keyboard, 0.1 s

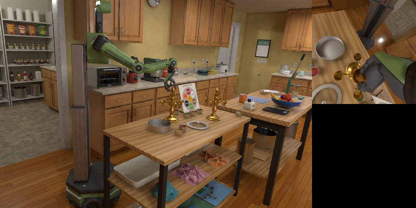R 157 366 1854, 52 84 -16, -81 55 21, 30, tips 15 20 124, 24 64 126, 6 66 125, -10 41 66. Base. Camera 640, 1 26 97, 100 -5 0

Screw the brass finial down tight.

> w1 e8 x17 thumb 1 1 0 index 0 -2 0 ring 0 0 -1
